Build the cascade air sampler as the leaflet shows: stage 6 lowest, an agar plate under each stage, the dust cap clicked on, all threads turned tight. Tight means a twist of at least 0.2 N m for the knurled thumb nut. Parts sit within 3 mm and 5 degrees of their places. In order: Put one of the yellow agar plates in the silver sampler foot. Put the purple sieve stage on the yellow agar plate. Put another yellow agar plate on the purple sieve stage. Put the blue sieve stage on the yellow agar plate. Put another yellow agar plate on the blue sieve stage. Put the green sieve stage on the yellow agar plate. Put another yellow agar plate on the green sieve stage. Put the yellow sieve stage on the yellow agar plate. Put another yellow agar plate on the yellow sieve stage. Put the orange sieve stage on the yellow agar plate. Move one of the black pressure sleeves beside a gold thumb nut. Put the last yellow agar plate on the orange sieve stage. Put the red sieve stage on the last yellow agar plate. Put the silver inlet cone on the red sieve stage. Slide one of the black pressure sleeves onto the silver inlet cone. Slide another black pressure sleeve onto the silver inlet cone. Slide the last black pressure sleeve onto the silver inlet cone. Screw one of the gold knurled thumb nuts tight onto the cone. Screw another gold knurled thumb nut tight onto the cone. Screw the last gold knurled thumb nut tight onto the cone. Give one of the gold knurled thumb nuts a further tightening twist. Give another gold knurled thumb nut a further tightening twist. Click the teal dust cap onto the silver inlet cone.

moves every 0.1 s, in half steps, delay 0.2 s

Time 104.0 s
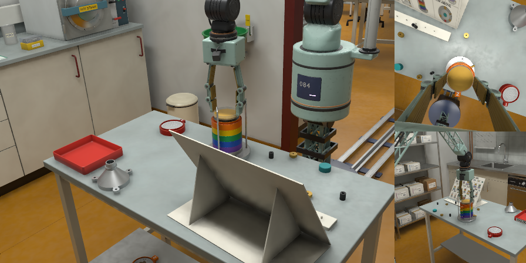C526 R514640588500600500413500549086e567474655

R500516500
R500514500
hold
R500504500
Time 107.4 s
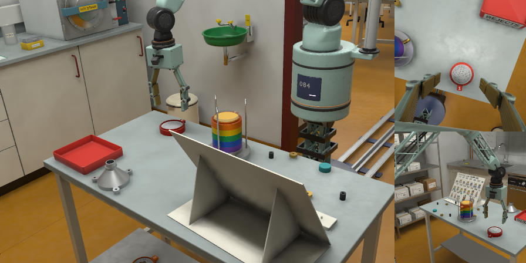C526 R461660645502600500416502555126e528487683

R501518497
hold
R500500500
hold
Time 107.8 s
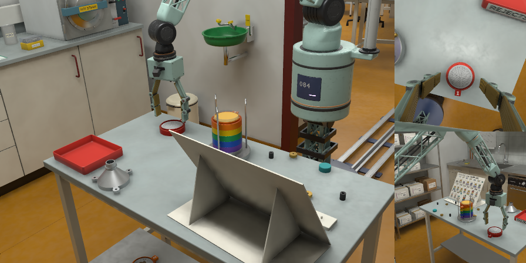C526 R460669645501600500416500555126e524492681

R500504500
R500516500
R500530500500498500500
R500542500
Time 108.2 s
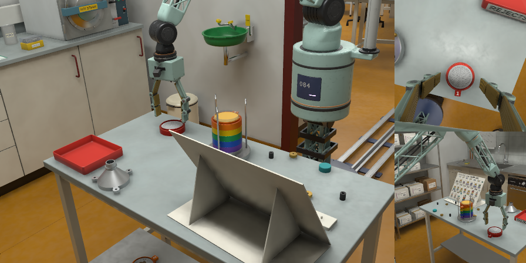C526 R460669645500600500416500555126e524492681

R500542500
R500534500
R500522500500500500475
R502510499
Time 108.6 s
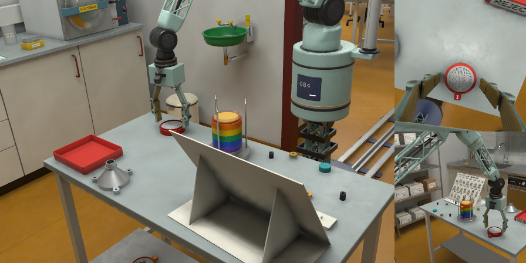C526 R460677645500600500416500554126e521497679

hold
hold
hold
hold
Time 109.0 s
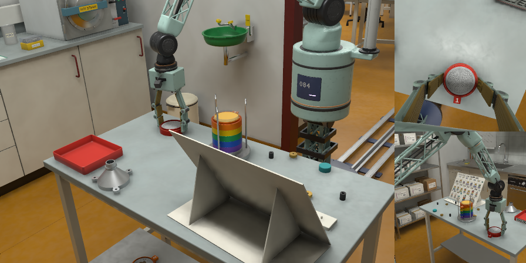C526 R461680645500600500416500554107e520499678

R500500500500500500493
R500500500500500500504
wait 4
R500484500
R498466501
R500442500
R502426499
R508402493
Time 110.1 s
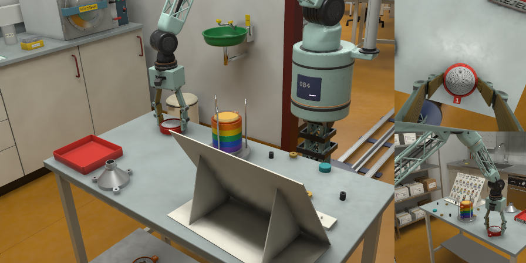C526 R461677645500600500416500554107e521497679

R516384481
R535384463502498499500
R550394447
R561404436501496497500
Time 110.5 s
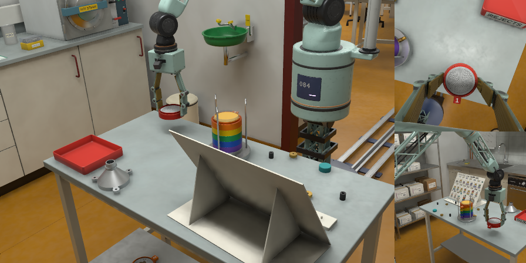C526 R462658644499600499416500554107e530485683

R566406432
R565408430
R567408428501496497500
R570414426
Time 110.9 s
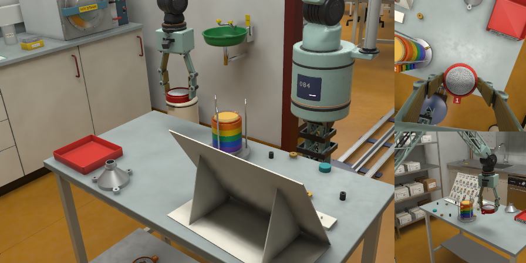C526 R473638632499600500415499552107e545473681

R575424422499496496500
R579440414
R584456410499498496500
R588474406499496498500
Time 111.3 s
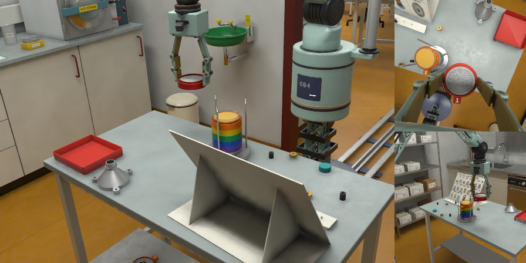C526 R488620617499600501414499551107e560464678

R588494406499496498500
R581528414
R567564428499498496500
R541590456
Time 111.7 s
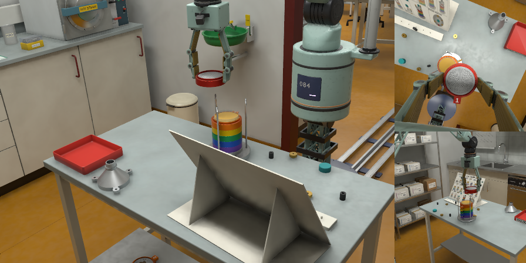C526 R505614598499600501413498549107e571463670

R519598482
R503584497
R500562500
R499540503
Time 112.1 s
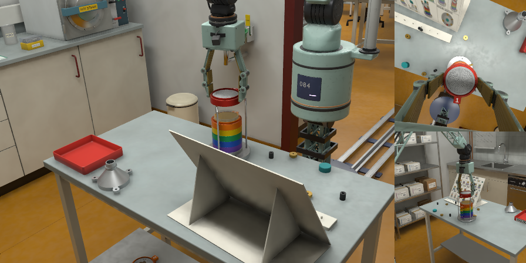C526 R515630588500600502412499548107e571470659

R501528502
R500514500
hold
hold
